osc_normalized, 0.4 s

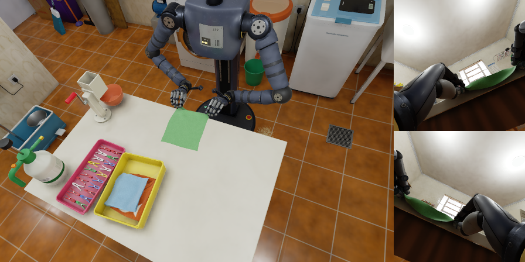R 392 -104 888, 95 25 -19, 19 0 98, 0, tips 14 33 124, 18 46 124, 3 46 125, -12 47 122, -28 48 110. L 389 61 887, 95 -26 -18, -19 0 -98, 0, tips 13 -40 125, 22 -52 126, 1 -51 126, -13 -47 122, -27 -49 109. Base. Camera 1043 398 1879, -45 -30 -84, -38 92 -12

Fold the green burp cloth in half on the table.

[0.007, -0.001, 0.054, 0.006, 0.071, 0.021, 1.00, 0.002, 0.029, -0.017, -0.005, -0.017, -0.011, -0.001, -0.007, -0.006, 0.000, 0.000, 0.000, 0.000, 0.000, 0.000, 0.012, -0.001, 0.057, 0.009, 0.090, 0.007, 1.00, 0.000, 0.000, 0.000, 0.000, 0.000, 0.000, 0.000, 0.000, 0.000, 0.000, 0.000, 0.000, 0.000, 0.000, 0.000, 0.000, 0.000, 0.000]
